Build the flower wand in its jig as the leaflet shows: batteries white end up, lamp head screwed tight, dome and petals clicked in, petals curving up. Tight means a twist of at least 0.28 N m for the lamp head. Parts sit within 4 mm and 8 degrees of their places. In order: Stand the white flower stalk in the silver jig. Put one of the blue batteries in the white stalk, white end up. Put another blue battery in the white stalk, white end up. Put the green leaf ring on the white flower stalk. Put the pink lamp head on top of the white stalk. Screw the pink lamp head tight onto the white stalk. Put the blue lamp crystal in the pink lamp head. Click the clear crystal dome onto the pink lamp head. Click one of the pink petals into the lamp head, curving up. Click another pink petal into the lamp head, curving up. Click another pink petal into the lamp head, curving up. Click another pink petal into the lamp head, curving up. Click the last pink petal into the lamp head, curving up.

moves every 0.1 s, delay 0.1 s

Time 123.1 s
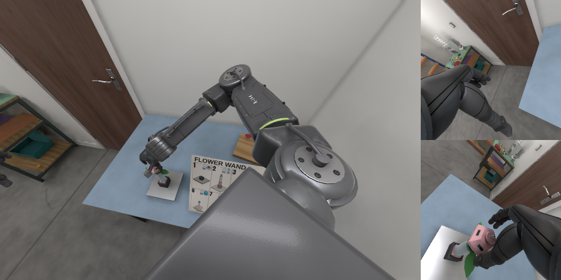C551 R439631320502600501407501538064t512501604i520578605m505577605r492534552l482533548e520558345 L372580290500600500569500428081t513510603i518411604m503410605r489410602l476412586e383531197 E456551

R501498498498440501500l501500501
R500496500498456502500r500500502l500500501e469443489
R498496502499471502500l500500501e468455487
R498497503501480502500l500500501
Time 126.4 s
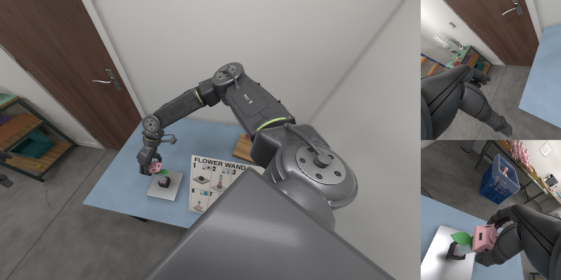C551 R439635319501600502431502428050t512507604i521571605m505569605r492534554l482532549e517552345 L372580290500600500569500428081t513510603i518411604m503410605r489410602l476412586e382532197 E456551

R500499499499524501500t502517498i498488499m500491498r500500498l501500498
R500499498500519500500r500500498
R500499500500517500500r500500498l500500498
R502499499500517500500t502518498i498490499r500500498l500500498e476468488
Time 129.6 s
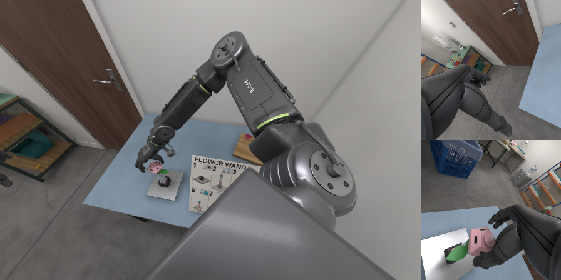C551 R439631319500600501410501456064t513500604i520578605m505577605r492534555l482533550e518544344 L372580290500600500569500428081t513510603i518411604m503410605r489410602l476412586e383531197 E456551

R502499499500481500500
R502500499500467500500
R502500499500450500500
R502500498499436500500e469534491
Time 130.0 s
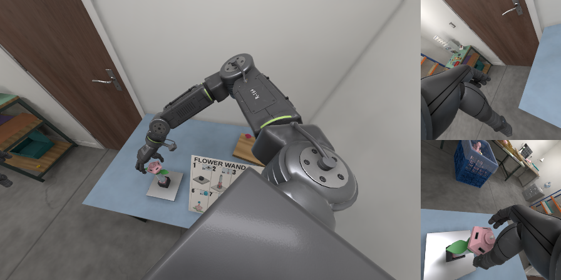C551 R439631319501600502427502432064t513500604i520578605m505577605r492534555l482533550e520556345 L372580290500600500569500428081t513510603i518411604m503410605r489410602l476412586e382531197 E456551

R502499498498431500500e455520486
R501498498498439500500
R501498498499451500500e457500485
R501499498500469500500
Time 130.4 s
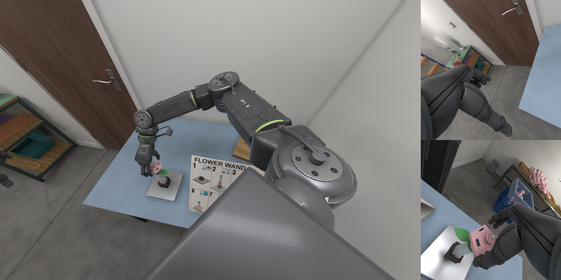C551 R440632319500600501485501401064t513500604i520578605m505577605r492534555l482533550e510562342 L372580290500600500569500428081t513510603i518411604m503410605r489410602l476412586e383531196 E456551

hold
hold
hold
hold
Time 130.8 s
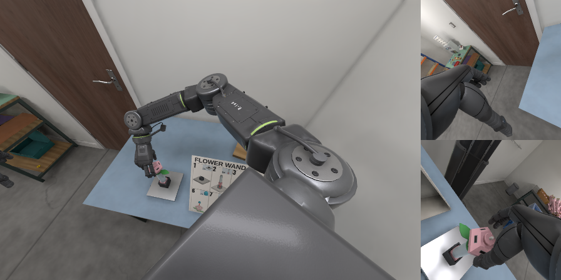C551 R440632319499600500512500401064t513500604i520578605m505577605r492534555l482533550e503562340 L372581290500600500569500428081t513510603i518411604m503410605r489410602l476412586e383531197 E456551

hold
hold
Re501507500
Re503513500
R501503500500495500500t500505500i500496500m501495500
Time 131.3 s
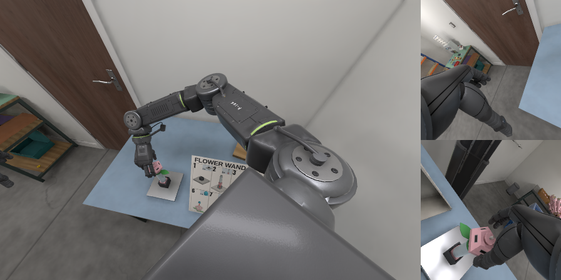C551 R440631319500600500512500401064t513500604i520578605m505577605r492534555l482533550e504562340 L372580290500600500569500428081t513510603i518411604m503410605r489410602l476412586e383532197 E456551

R502508500500486500500e484507492
R502511500500484500500t500505500i500496500m500495500e481500491
R501507500500491500500t500505500i500496500m500495500e486497494
R500503500500508500500t500505500i500496500m500495500e501498501
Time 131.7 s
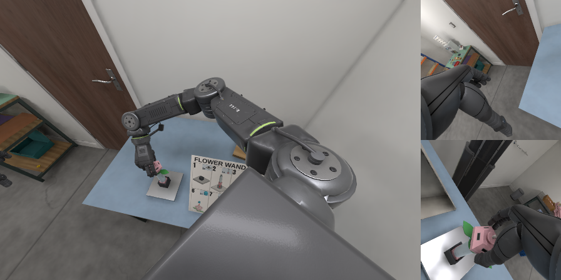C551 R440634319500600500525500403055t513505604i520574605m505572605r492534555l482533550e500563338 L372580290500600500569500428081t513510603i518411604m503410605r489410602l476412586e383531196 E456551

R500500500500527500500t500501500i500495500m500495500
R501500500500545500500t500506500i500498500m500497499
R502500500500560501500t502521498i499491500m500491498r500500498l500500499e546493518
R501500500500568501500t503535492i498485498m499486496l500500498
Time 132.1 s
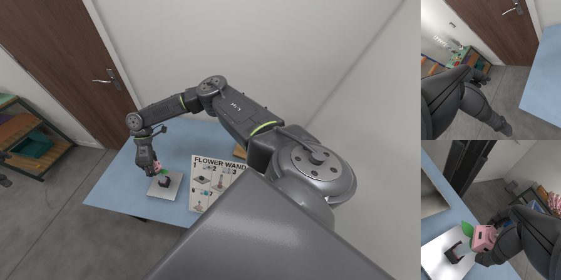C551 R440634319500600501501501400051t512506604i520571605m505569605r492534555l482533550e505563340 L372580290500600500569500428081t513510603i518411604m503410605r489410602l476412586e383531197 E456551

R501500500500572501500t504538489i498481497m499483495r500500498e540475513
R500499500499563501500t504538489i498479497m500480495r500500498l501500498
R500499499499546502500r500500498l501500498
R500499499499531502500r500500498
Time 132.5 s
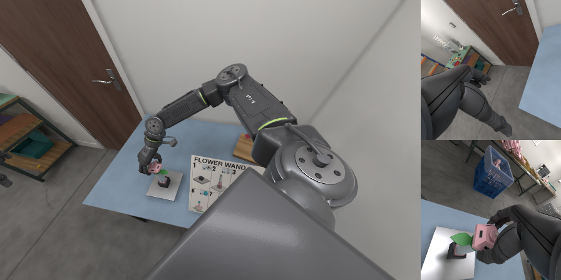C551 R439635320501600502425502434047t512510604i521570605m505569605r492534552l483533547e519554345 L371580290500600500569500428081t513510603i518411604m503410605r489410602l476412586e382531197 E456551

R500499499500522501500i497479496r500500498l500500498e490471497
R501499499500518501500
R500499500500518500500t505538488r500500498l500500498e474461489
R502500497499516500500e484477493
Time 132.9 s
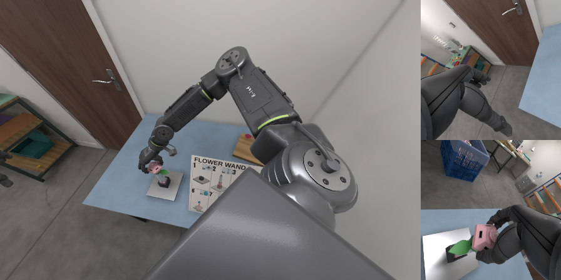C551 R439634319500600501410500457047t512509605i521570605m505568605r492534550l482533545e514542343 L372580290500600500569500428081t513510603i518411604m503410605r489410602l476412586e382531197 E456551

R502499497499516500500
R502500497499519500500r500501498l500501499
R501500500500530500500
R501499502501539501500
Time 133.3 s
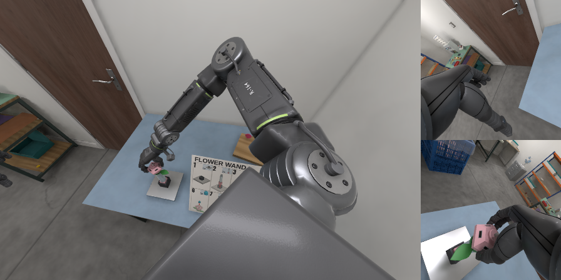C551 R439635319501600500403501476047t513509605i521570605m505568605r492534548l482534544e519548345 L372580290500600500569500428081t513510603i518411604m503410605r489410602l476412586e383531197 E456551

R501499503501537502500
R500499503501530502500
R500499501501526501500
R500499500501526500500
